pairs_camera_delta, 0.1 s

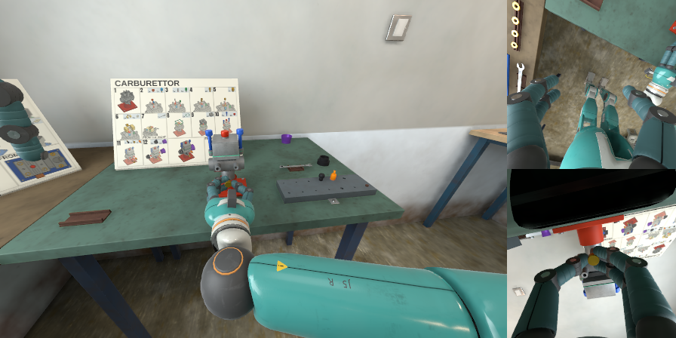R -59 38 413, -15 -40 91, -98 -5 -18, 5, tips 0 -12 145, 12 10 146, -12 10 146. L -275 -9 145, 1 87 48, 87 -24 42, 95, tips 0 56 146, 12 -55 147, -12 -56 147. Base. Head -9 29. Camera 283, 0 -88 -48

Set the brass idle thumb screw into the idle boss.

R: position x=-1 y=+2 z=+1 rotation rx=-5.0 ry=-10.3 rz=+24.0 grip=-5 thumb thumb_x=+0 thumb_y=+11 thumb_z=-5 index index_x=+0 index_y=-9 index_z=-4 middle middle_x=+0 middle_y=-10 middle_z=-4 | L: position x=+0 y=+0 z=+0 thumb thumb_x=+0 thumb_y=+0 thumb_z=+0 index index_x=+0 index_y=+0 index_z=+0 middle middle_x=+0 middle_y=+0 middle_z=+0 | base forward=+0 left=+0 turn_left=+0.0 | head pan=+0.1 tilt=+0.0
